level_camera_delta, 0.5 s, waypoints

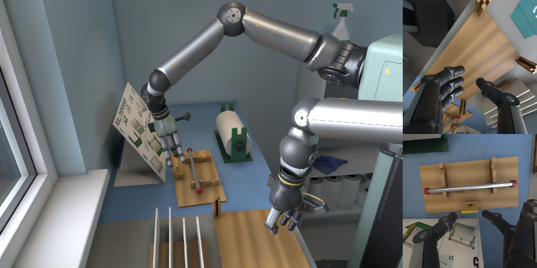R -111 602 976, 26 96 5, 15 1 -99, 46, tips 0 -33 145, 23 100 132, 0 31 147, -23 103 129. L 180 587 580, -6 99 8, -72 1 -69, 22, tips 0 21 145, 23 -19 146, 0 -19 147, -23 -19 147. Base. Camera 732, -1 48 87, 100 3 0

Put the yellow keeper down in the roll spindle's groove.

R505518501500500500484t500508500i500503497m500491500r500500501 L500500500500500500499t500499500i500500500m500500500r500500500 B500500500
